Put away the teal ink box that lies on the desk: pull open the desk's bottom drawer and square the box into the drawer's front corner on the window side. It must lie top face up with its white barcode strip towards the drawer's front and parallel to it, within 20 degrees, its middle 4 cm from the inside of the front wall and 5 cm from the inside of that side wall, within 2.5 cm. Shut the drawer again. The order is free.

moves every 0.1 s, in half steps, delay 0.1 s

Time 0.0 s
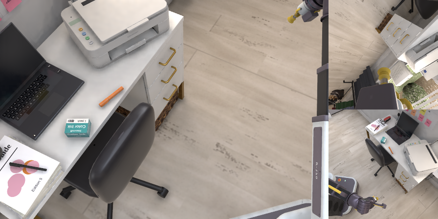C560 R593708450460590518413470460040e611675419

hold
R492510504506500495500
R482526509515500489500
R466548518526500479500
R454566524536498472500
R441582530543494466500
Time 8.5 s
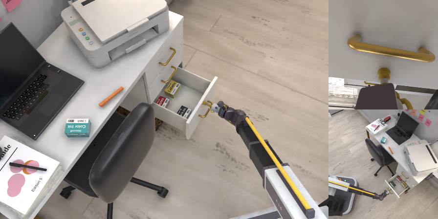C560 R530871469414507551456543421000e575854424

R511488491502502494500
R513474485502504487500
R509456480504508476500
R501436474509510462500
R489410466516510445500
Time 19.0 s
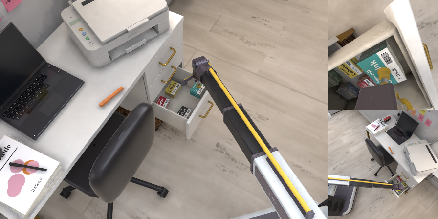C560 R525875494500600500568500426000e533822471

R504586501
R502572501
R502554501
R503540499
R503526499
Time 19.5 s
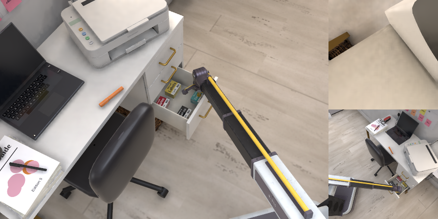C560 R526893494500600500568500426000e533836472

R502516501
hold
hold
R500502500500500500530
R500500500
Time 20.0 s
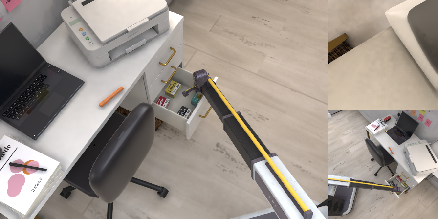C560 R526896494500600500568500426000e534839472

R500498500
R500496500
R500488500
R500478500
R499456497502500501500
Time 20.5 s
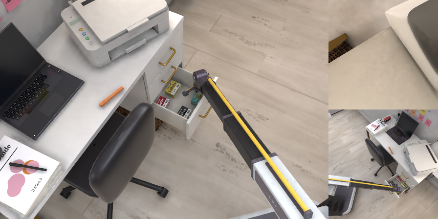C560 R526896494500600500568500426040e534838472

R499434497503498502500
R502412494505496506500
R504398491507494507500
R505390486512490511500
R504390483515488513500
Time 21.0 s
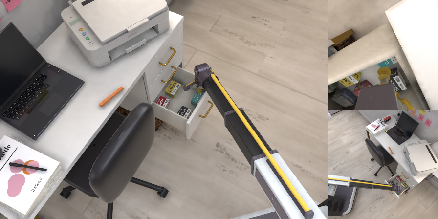C560 R526878493496600503569505428040e536822469

R506404480514488515500
R507420483514488515500
R505452489510492510500
hold
hold
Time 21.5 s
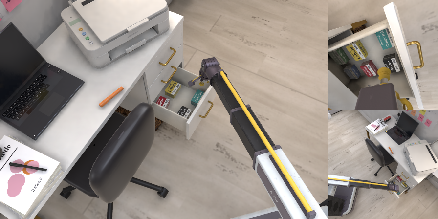C560 R528856489484598514574521437040e543803459

hold
hold
R512498486507494507500
R526498472514488515500
R540498455523482523500
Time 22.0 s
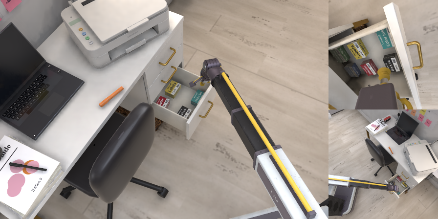C560 R529856487481597517575525439040e544803457

R547502450528476526500
R549508446531474529500
R545518448531474529500
R537534450530476530500
R522550457528476529500
